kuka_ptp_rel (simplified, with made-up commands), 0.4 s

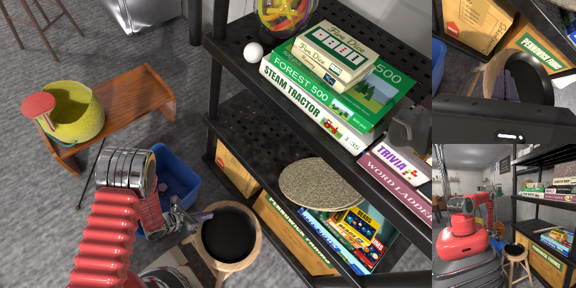R joints -47 80 111 -123 57 -24, 478 207 479, 75 -22 -62, 11 -89 44, 2. Camera 289 22 1567, 34 35 -87, 78 -62 6

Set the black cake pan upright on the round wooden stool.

PTP_REL {A1 0.16, A2 -0.19, A3 0.31, A4 -0.44, A5 -0.06, A6 0.39}
GRIP(23.4)
